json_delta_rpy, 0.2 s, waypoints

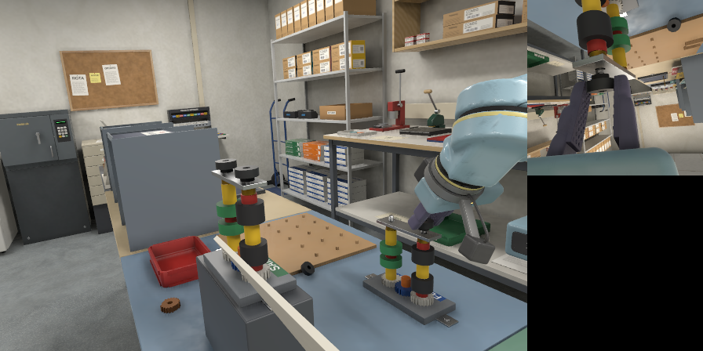R 568 -18 149, -14 -62 -77, 98 -21 0, 24. Camera 981 324 344, -42 -88 -22, -89 45 -8

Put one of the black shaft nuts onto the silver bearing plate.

{"arm": {"position": {"x": -1.8, "y": -8.0, "z": -2.0}, "rotation": {"roll": 0.2, "pitch": 0.0, "yaw": -31.4}, "grip": 0.00}}
